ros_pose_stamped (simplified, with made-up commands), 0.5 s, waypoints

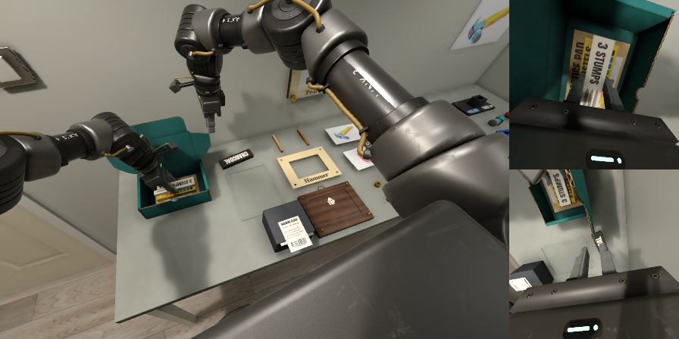R 669 -144 208, 1 10 -100, 99 -12 0, 20. L 622 32 50, -3 -26 -97, -99 12 0, 33. Base. Head -26 52. Camera 118 -33 671, 56 -27 -78, -44 -90 0
right_pose: {position: {x: 0.6688, y: -0.1438, z: 0.2077}, orientation: {x: -0.747, y: -0.663, z: -0.036, w: 0.034}}
right_gripper: {position: 0.0204}
left_pose: {position: {x: 0.6216, y: 0.0317, z: 0.0499}, orientation: {x: 0.658, y: -0.741, z: 0.088, w: 0.098}}
left_gripper: {position: 0.0331}
base: {forward: 0.0000, left: 0.0000, turn_left: 0.000}
head: {pan: -0.451, tilt: 0.899}

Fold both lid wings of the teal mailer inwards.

right_pose: {position: {x: 0.6686, y: -0.1441, z: 0.2083}, orientation: {x: -0.747, y: -0.662, z: -0.039, w: 0.035}}
left_pose: {position: {x: 0.6216, y: 0.0314, z: 0.0665}, orientation: {x: 0.662, y: -0.738, z: 0.087, w: 0.099}}
left_gripper: {position: 0.0461}
